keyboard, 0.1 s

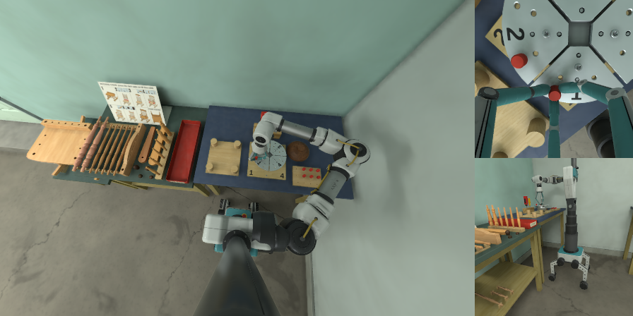R 111 894 349, 0 100 0, 15 0 -99, 14, tips 0 -12 198, 13 7 199, -11 7 199. Base. Camera 1853, 0 93 36, 100 0 0

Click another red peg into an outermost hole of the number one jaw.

> r4 z2 index 2 2 0 middle -2 2 0
